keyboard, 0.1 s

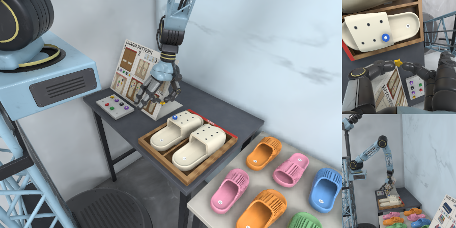R -35 481 715, -14 97 -18, -87 -21 -45, 14, tips 0 -21 158, 30 111 169, 0 17 160, -30 100 173. Camera 1399, 1 61 80, 100 -1 0

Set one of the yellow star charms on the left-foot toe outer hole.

> d23 f3 w2 e8 x14
